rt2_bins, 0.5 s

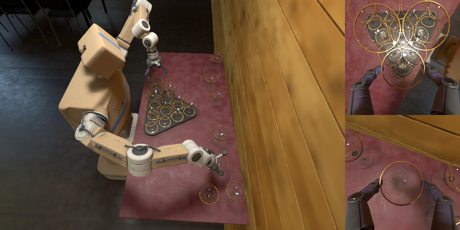R 652 -312 99, 50 19 -85, 34 -94 -1, 85, tips 0 -53 146, 0 49 147. L 293 172 222, 10 -19 -98, -87 -50 0, 91, tips 0 55 146, 0 -52 147. Base. Camera 425 -616 1009, -3 55 -84, 100 5 0

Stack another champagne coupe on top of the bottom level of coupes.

0 116 142 167 128 129 146 112 128 128 128 128 128 128 132 134 145 128 126 134 36 128 131 128 128 123 128 128 128 128
